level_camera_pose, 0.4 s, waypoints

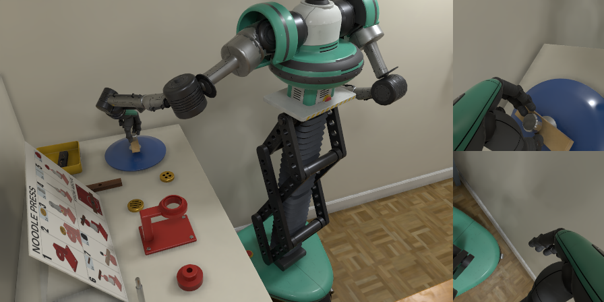R 358 890 1416, 27 91 -32, -59 42 69, 96, tips 15 -12 123, 21 106 124, 4 106 125, -13 107 122, -28 104 102. L -335 744 1136, 1 100 -1, -17 -1 -98, 35, tips 15 -22 125, 24 -72 126, 7 -72 125, -10 -40 65, -22 -39 59. Base. Camera 1711, 1 58 81, 100 -1 0
R589723604527591468441542569096t500500500i500500500m500500500r500500500l500500500 L416686534501600499483499402035t500500500i500500500m500500500r500500500l500500500 B500500500

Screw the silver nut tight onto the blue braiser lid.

L416686534502600499560499420035t500501499r500500501l500500501
